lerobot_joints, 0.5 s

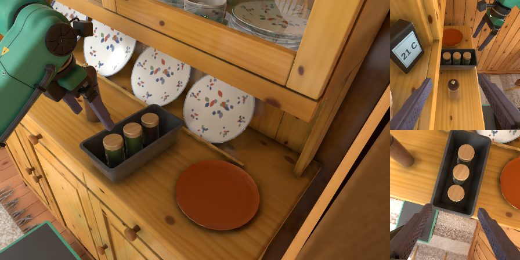R joints -44 41 78 139 -95 107 -7, 283 -335 184, 33 6 -94, 17 -99 0, 80. L joints 77 31 -43 100 -76 86 -16, 393 -54 366, 0 -75 -66, -100 -6 6, 80. Torso joints 890. Camera 63 -759 542, 61 45 -65, 65 -76 8
{"right_j1.pos": -44.4, "right_j2.pos": 41.4, "right_j3.pos": 77.9, "right_j4.pos": 139.4, "right_j5.pos": -95.1, "right_j6.pos": 107.0, "right_j7.pos": -6.6, "right_grip.pos": 99, "left_j1.pos": 76.9, "left_j2.pos": 30.6, "left_j3.pos": -42.7, "left_j4.pos": 99.9, "left_j5.pos": -76.4, "left_j6.pos": 86.5, "left_j7.pos": -16.5, "left_grip.pos": 100, "t1.pos": 890.3}

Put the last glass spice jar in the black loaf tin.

{"done": true}
